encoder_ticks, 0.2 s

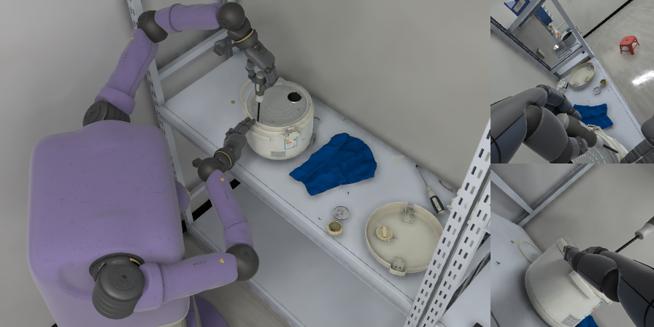R joints 71 -8 -88 95 3 -59 63, 427 242 116, 44 35 -83, 51 67 55, 32, tips 59 76 73, 26 124 92, 7 124 92. L joints 128 55 -92 96 109 -79 3, 495 262 354, -4 7 -100, -75 66 7, 21, tips 16 -21 105, 26 -58 106, 7 -58 106. Torso joints 353. Camera 282 -862 1445, 8 61 -79, 98 -20 -6
2857,1961,1044,3124,2086,1372,2761,32,59,76,73,26,124,92,7,124,92,3501,2670,997,3136,3286,1149,2079,21,16,-21,105,26,-58,106,7,-58,106,353

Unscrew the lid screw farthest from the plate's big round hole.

2860,1961,1045,3125,2090,1369,2759,31,59,76,73,26,123,92,7,123,92,3443,2637,1053,3034,3424,1086,1750,6,21,-56,89,26,-34,95,7,-44,101,352
